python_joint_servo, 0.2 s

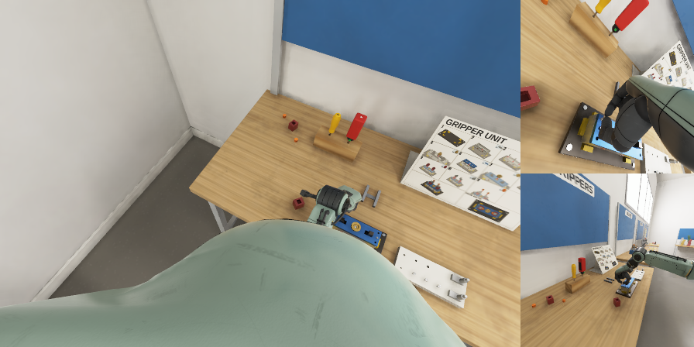R joints 17 -3 102 -16 -68 7, 507 -181 67, -15 -16 -98, 89 -46 -7, 0, tips 22 42 129, 25 65 131, 8 54 76, -13 51 67. Torso joints 828. Base. Camera 95 16 942, 49 12 -86, 24 -97 0
arm.servo_j([0.299, -0.049, 1.787, -0.285, -1.194, 0.129])
arm.gripper.move(0.000)
arm.move_thumb(0.022, 0.042, 0.129)
arm.move_index(0.025, 0.065, 0.131)
arm.move_middle(0.008, 0.054, 0.076)
arm.move_ring(-0.013, 0.051, 0.067)
torso.move(0.828)
base.move(0.000, 0.000, 0.000)

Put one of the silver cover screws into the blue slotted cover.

arm.servo_j([0.299, -0.050, 1.776, -0.287, -1.182, 0.133])
arm.move_thumb(0.023, 0.050, 0.125)
arm.move_index(0.027, 0.058, 0.127)
arm.move_ring(-0.013, 0.051, 0.068)
